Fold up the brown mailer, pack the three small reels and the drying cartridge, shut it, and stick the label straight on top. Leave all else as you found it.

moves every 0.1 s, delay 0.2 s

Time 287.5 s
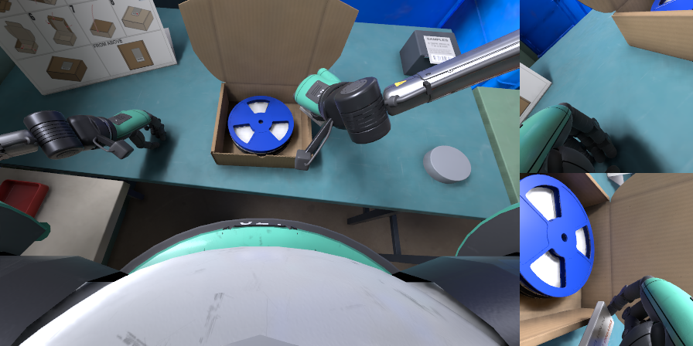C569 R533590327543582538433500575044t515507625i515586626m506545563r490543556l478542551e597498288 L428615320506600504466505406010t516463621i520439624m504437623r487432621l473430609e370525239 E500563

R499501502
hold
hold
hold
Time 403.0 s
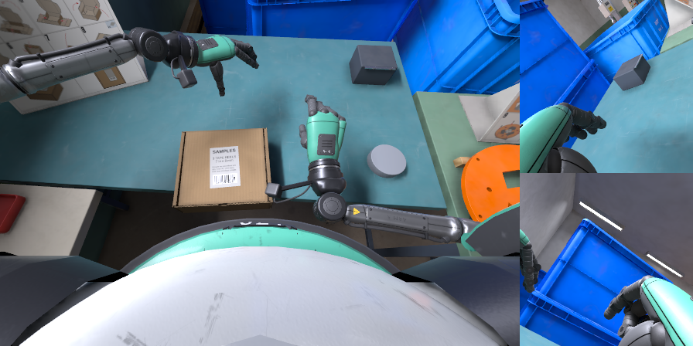C567 R527589327496550586506414550034t515513625i515580625m507544574r490540566l478539560e609571251 L484593362532593520423537449096t515512623i521395625m504393625r488393621l472395602e391543283 E500563

B496500500
B486502500
B472505500
B458508500
L498496493 B448509500
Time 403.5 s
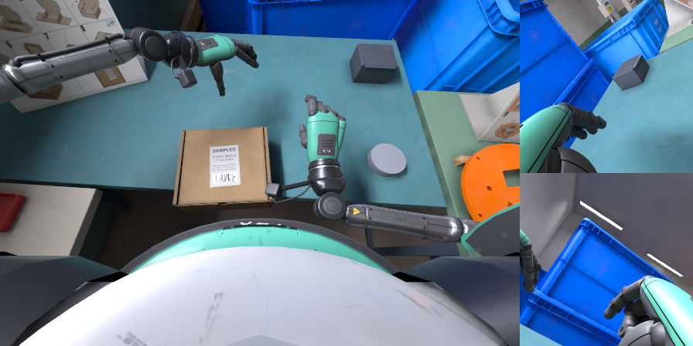C567 R527590326495551586506414551034t515513625i515580625m507544574r490540566l478539560e609571249 L484594362532593520423537449096t515512623i521395625m504393625r488393621l472395602e391543281 E500563

B443510500
B444510500
B448509500
B457508500
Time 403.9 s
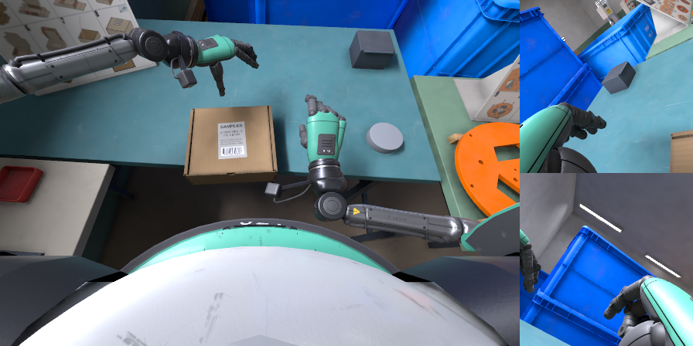C567 R527589327495550586506414550034t515513625i515580625m507544574r490540566l478539560e610571251 L484593362532593520423538449096t515512623i521395625m504393625r488393621l472395602e392543284 E500563

B469506500
B484503500
hold
hold
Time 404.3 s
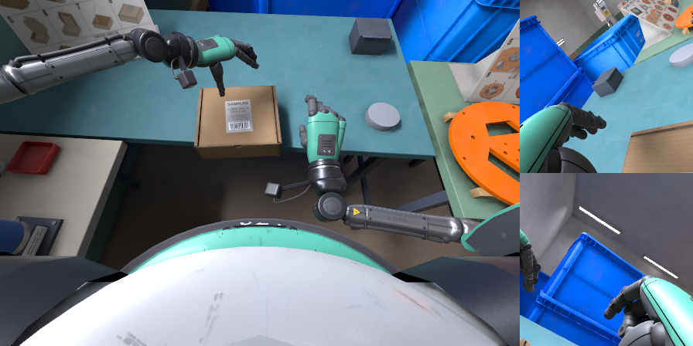C567 R527589327496550587506414550034t515513625i515580625m507544574r490540566l478539560e609572252 L484593362532593521423538449096t515512623i521395625m504393625r488393621l472395602e392543284 E500563

hold
hold
hold
hold
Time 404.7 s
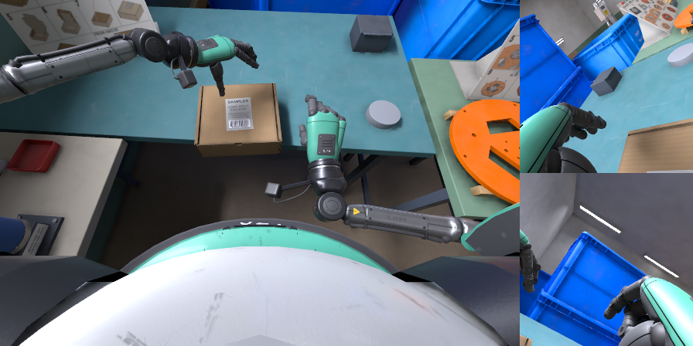C567 R527590326496550586506414551034t515513625i515580625m507544574r490540566l478539560e609571250 L484594362532593520423537449096t515512623i521395625m504393625r488393621l472395602e391543282 E500563

hold
hold
hold
L507500479
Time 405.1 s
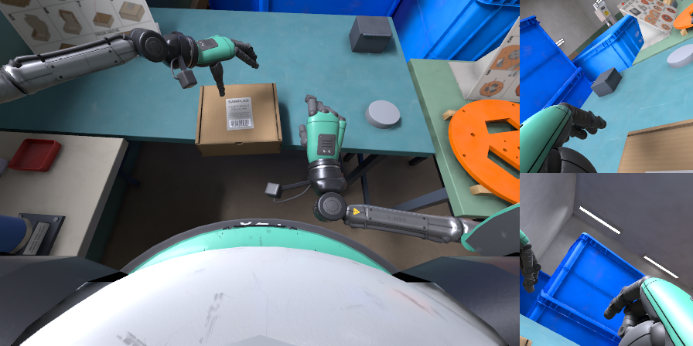C567 R527589327496550586506414550034t515513625i515580625m507544574r490540566l478539560e609571251 L484593362532593520423538449096t515512623i521395625m504393625r488393621l472395602e391543283 E500563

L514501458
L517502450
L518502450
L518503451
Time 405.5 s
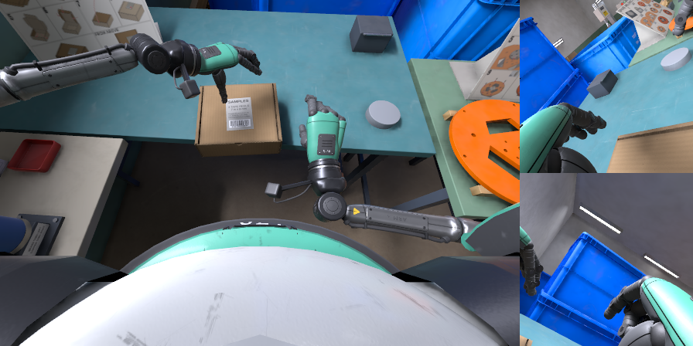C567 R527589327495550586506414550034t515513625i515580625m507544574r490540566l478539560e609571251 L487594353531593520423537449096t515512623i521395625m504393625r488393621l472395602e389542280 E500563

L517504453
L512512457
L507521463
L503525478
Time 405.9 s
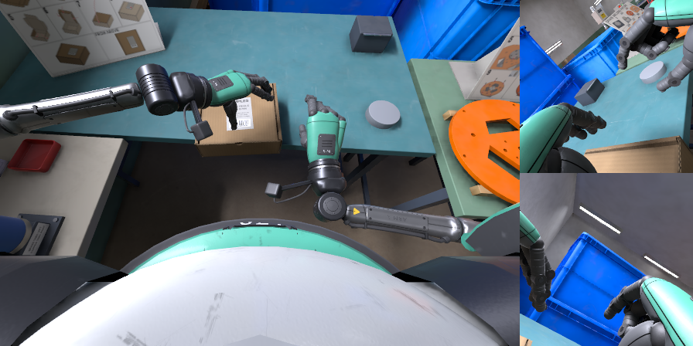C567 R527589327495550586506414550034t515513625i515580625m507544574r490540566l478539560e609571251 L495595333531593520423537449096t515512623i521395625m504393625r488393621l472395602e386547274 E500563

L501525493
L500521503
L500515507
L500507510
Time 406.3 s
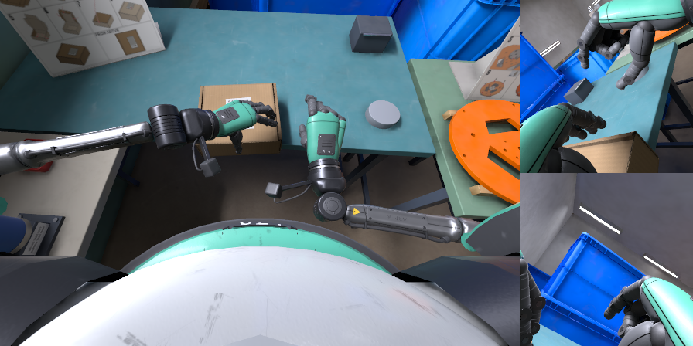C567 R527589327495550586506414550034t515513625i515580625m507544574r490540566l478539560e609571251 L496604323531593521423537449096t515512623i521395625m504393625r488393621l472395602e386554269 E500563

L499502513
L499500515
L499499517
L499500519
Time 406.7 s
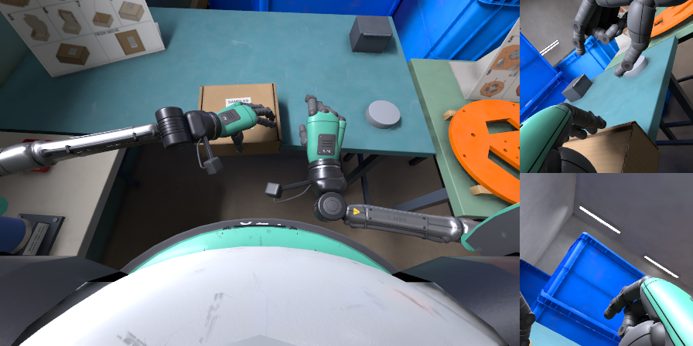C567 R527589327496550586506414550034t515513625i515580625m507544574r490540566l478539560e609571251 L496609327531593520422537449096t515512623i521395625m504393625r488393621l472395602e387555270 E500563

L498500521501500500500t498500500
L498499522e505490514
L498500522
L499500522t497499500
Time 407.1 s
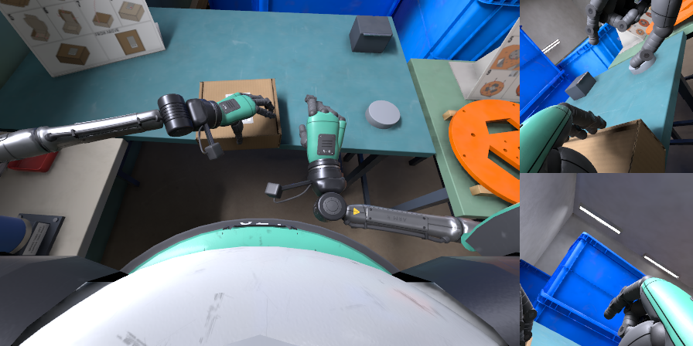C567 R527589327496550586506414550034t515513625i515580625m507544574r490540566l478539560e609571251 L496609335531593521423537449096t517513623i521395625m504393625r488393621l472395602e389553275 E500563

L499500521
L499500521
L498500522t498499500
L498500522
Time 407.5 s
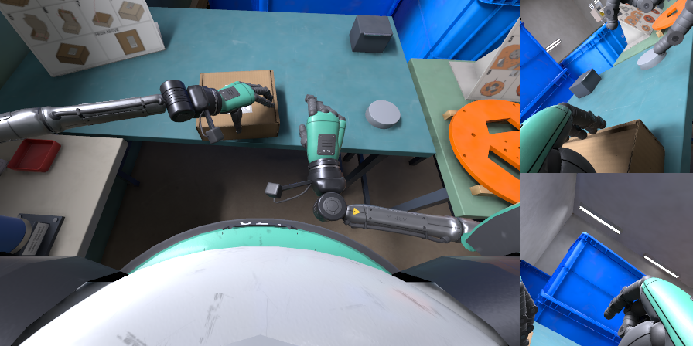C567 R527589327496550586506414550034t515513625i515580625m507544574r490540566l478539560e609571251 L495609344531593521423538449096t515513623i521395625m504393625r488393621l472395602e392549281 E500563

L498500520t498498500
L499499513t498498501
hold
hold
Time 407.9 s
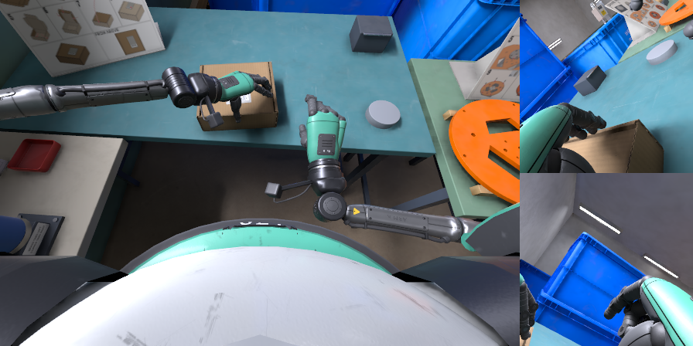C567 R527589327496550586506414550034t515513625i515580625m507544574r490540566l478539560e609571251 L495609353532593521423538449096t515513623i521395625m504393625r488393621l472395602e396543287 E500563

hold
Lt499499500
hold
L500495497
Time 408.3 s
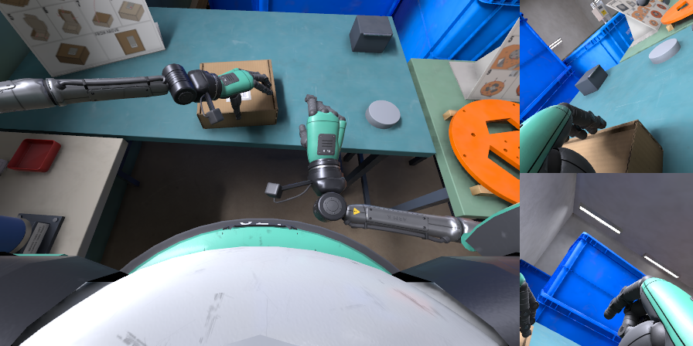C567 R527589327496550586506414550034t515513625i515580625m507544574r490540566l478539560e609571251 L495609354532593521423538449096t514512623i521395625m504393625r488393621l472395602e396542288 E500563

L501486493
L500479498t500501500
L498477511t501501500
L497484526500499501500e509480513
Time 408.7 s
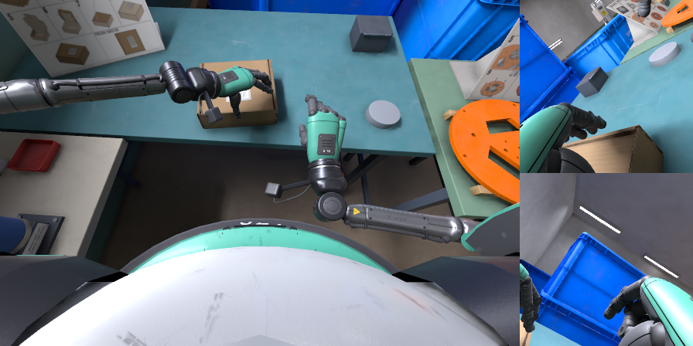C567 R527589327495550586506414550034t515513625i515580625m507544574r490540566l478539560e609571251 L495605352532593521423538449096t514511623i521395625m504393625r488393621l472395602e395542287 E500563

L496495539e516498514
L497504536e515511510
L498509520
L499511508
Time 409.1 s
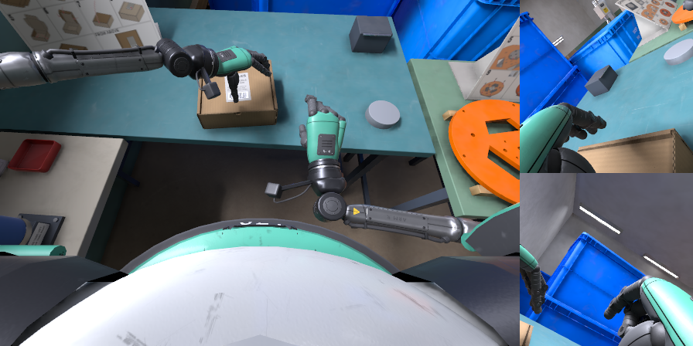C567 R527589327496550586506414550034t515513625i515580625m507544574r490540566l478539560e609571251 L493600365531593521423537448096t515512623i521395625m504393625r488393621l472395602e398537291 E500563

L499510504500499500500
L500508502
L500505501
hold
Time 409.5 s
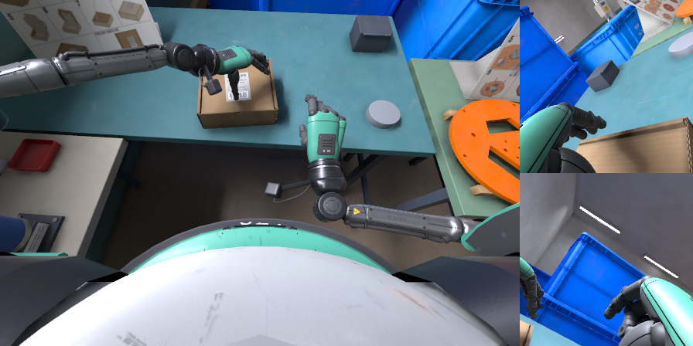C567 R527589327496550586506414550034t515513625i515580625m507544574r490540566l478539560e609571251 L493604369531593521423537448096t515513623i521395625m504393625r488393621l472395602e402542293 E500563

hold
hold
L499504503
L499503508
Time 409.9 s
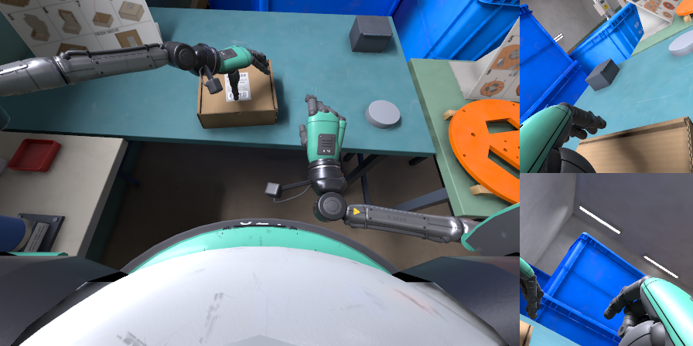C567 R527589327496550586506414550034t515513625i515580625m507544574r490540566l478539560e609571251 L493604369530593520423536448096t516513623i521395625m504393625r488393621l472395602e402542293 E500563

L499502513t497498501
L499501514t496497501
L499501514
L499501514t497497501
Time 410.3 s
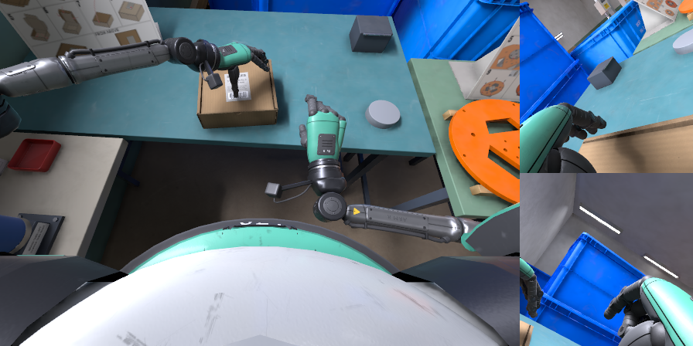C567 R527589327496550586506414550034t515513625i515580625m507544574r490540566l478539560e609571251 L492604373530593520423536447096t517514622i521395625m504393625r488393621l472395602e404544294 E500563

L500501514
L500501514
L499501511
L499502506
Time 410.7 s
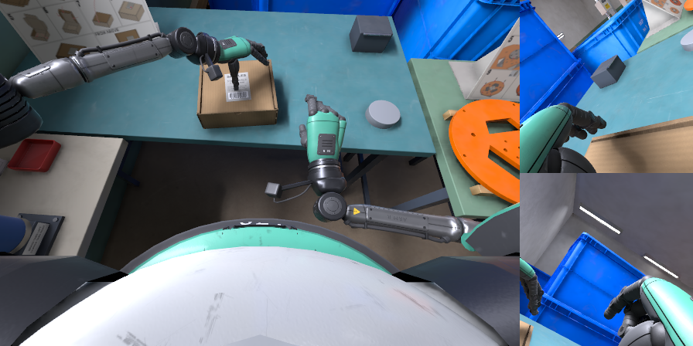C567 R527589327496550586506414550034t515513625i515580625m507544574r490540566l478539560e609571251 L492604379530593520423536448096t515512623i521395625m504393625r488393621l472395602e407547295 E500563

hold
hold
L492485497
L483470493
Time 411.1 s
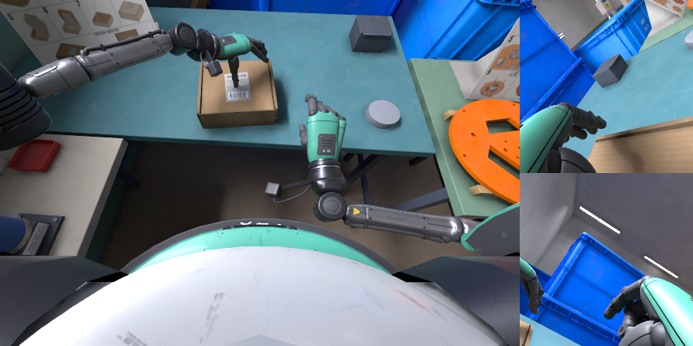C567 R527589327496550586506414550034t515513625i515580625m507544574r490540566l478539560e609571251 L492604381530593520423536447096t515512623i521395625m504393625r488393621l472395602e409548296 E500563

L468469488t500501500
L457479483t501501500e465489476
L451483482500500499500e465491471
L450484482t501501500e468493469
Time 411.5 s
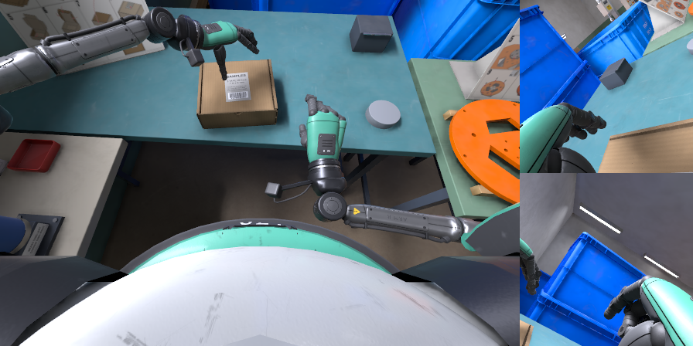C567 R527589327495550586506414550034t515513625i515580625m507544574r490540566l478539560e609571251 L482594377530593521423537448096t514511623i521395625m504393625r488393621l472395602e401544291 E500563

L450485482500501499500e471494468
L451485482
L451485482
L454486482
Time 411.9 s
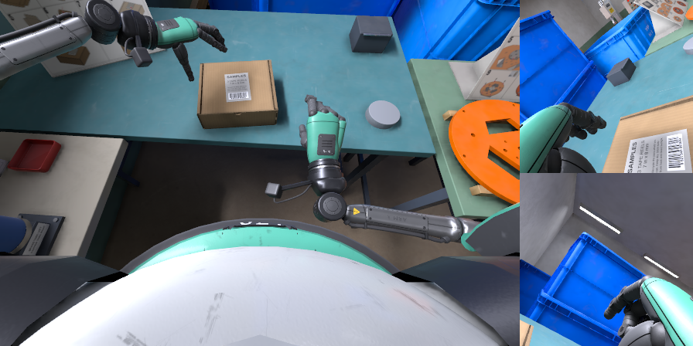C567 R527589327495550586506414550034t515513625i515580625m507544574r490540566l478539560e609571251 L463588371531592522423538448096t515512623i521395625m504393625r488393621l472395602e387540279 E500563

L471491489
L489497496
hold
hold
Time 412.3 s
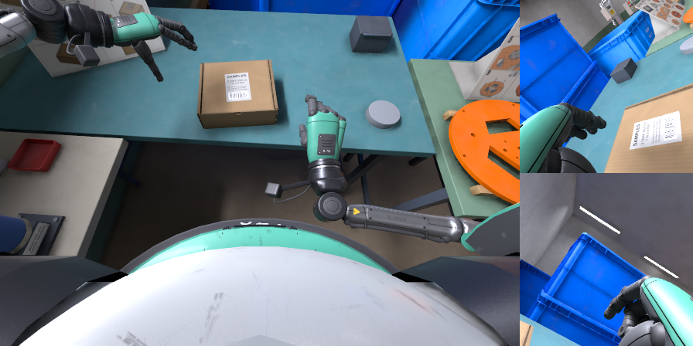C567 R527589327495550586506414550034t515513625i515580625m507544574r490540566l478539560e610571251 L446582364531592522423538449096t515512623i521395625m504393625r488393621l472395602e379538267 E500563

hold
hold
hold
hold
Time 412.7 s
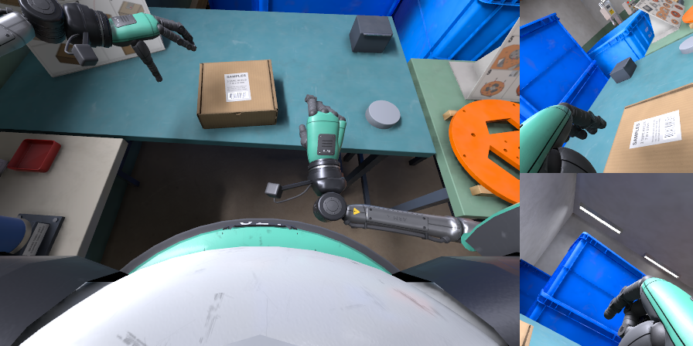C567 R527589327496550586506414550034t515513625i515580625m507544574r490540566l478539560e609571251 L445583364531592521423538449096t515512623i521395625m504393625r488393621l472395602e379538267 E500563

hold
hold
hold
hold
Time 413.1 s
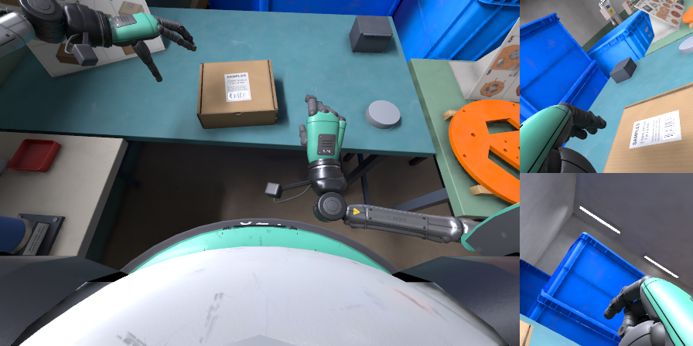C567 R527589327496550586506414550034t515513625i515580625m507544574r490540566l478539560e609571251 L445583364531593521423538449096t515512623i521395625m504393625r488393621l472395602e379538267 E500563

hold
hold
hold
hold
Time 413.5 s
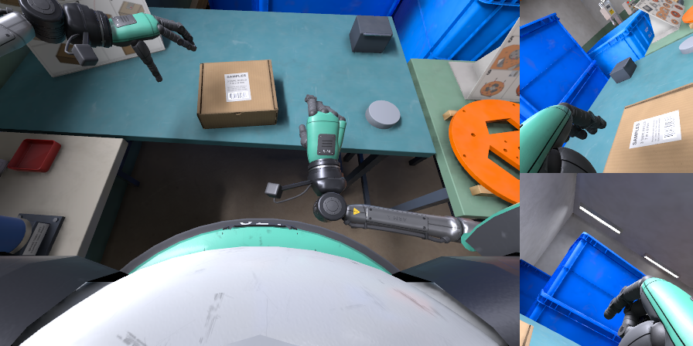C567 R527589327496550586506414550034t515513625i515580625m507544574r490540566l478539560e609571251 L445583364531592521423538449096t515512623i521395625m504393625r488393621l472395602e379538267 E500563

done
